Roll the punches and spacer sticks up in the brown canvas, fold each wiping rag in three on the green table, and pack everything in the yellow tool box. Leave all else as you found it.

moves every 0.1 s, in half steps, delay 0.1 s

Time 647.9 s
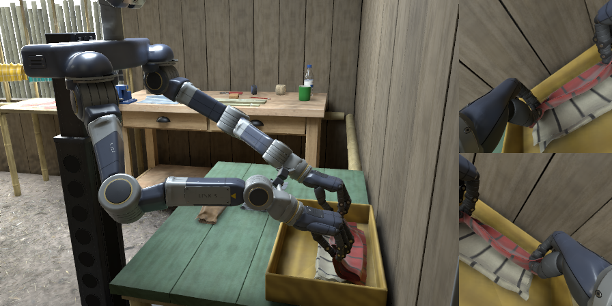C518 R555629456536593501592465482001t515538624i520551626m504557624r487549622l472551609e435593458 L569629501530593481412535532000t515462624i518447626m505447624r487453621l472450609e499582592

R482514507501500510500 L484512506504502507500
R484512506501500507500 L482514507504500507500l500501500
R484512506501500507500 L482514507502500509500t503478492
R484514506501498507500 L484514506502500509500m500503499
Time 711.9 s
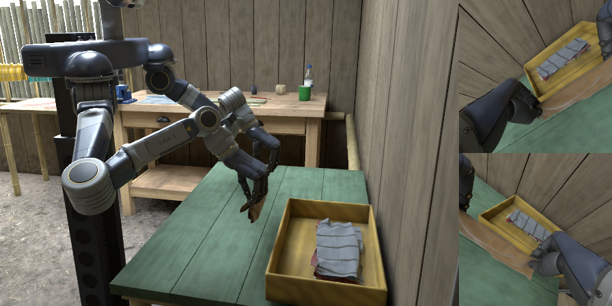C518 R511608485502600508598500479000t515540625i521553626m503549625r488547622l472549609e422578443 L525608532497600493405500532000t515461625i519447626m504451625r487453621l472451609e496590617

R539498450 L539498453
R537498452 L539498453
R537496452 L539498453
R537498452 L540498455
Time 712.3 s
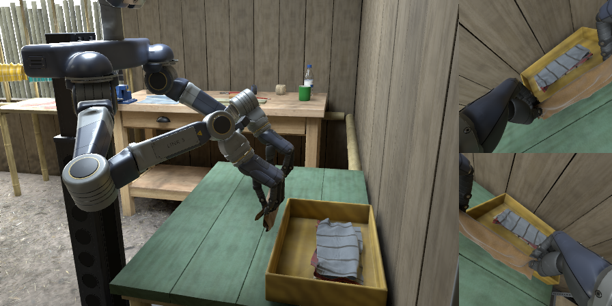C518 R520608474502600508598500479000t515540625i521553626m503549625r488547622l472549609e424576443 L533608521497600493405499532000t515461625i519447626m504451625r487453621l472451609e500585607

R536500456e517486498 L538500456
R531502460 L535504461
R526508466 L529510469
R521516476 L524518479
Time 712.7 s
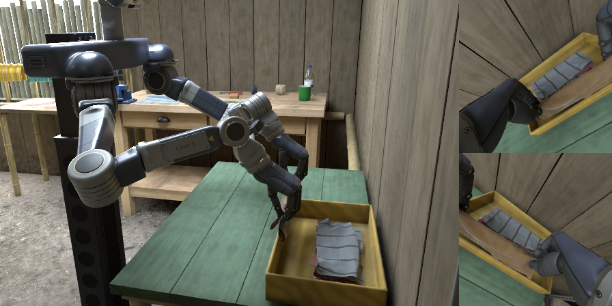C518 R527609465502600508598500479000t515540625i521553626m503549625r488547622l472549609e426574443 L540609513497600493405499532000t515461625i519447626m504451625r487453621l472451609e501581600

R517520483 L519522486
R514522488 L515522490e501494489
R508524493 L507524496
R502524499 L503524500
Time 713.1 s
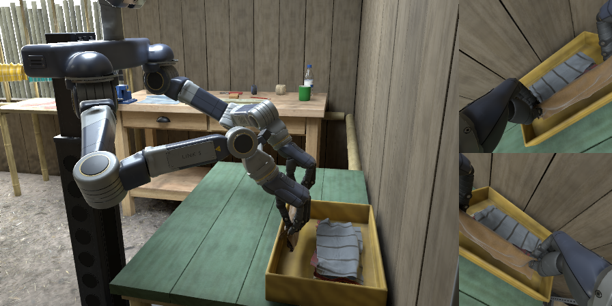C518 R531615461502600508598500479000t515540625i521553626m503549625r488547622l472549609e428576444 L544614509497600493405500532000t515461625i519447626m504451625r487453621l472451609e501580597

R497524500 L498526501
R498524501 L497524503
R497524503 L498526504
R497524503 L500524503
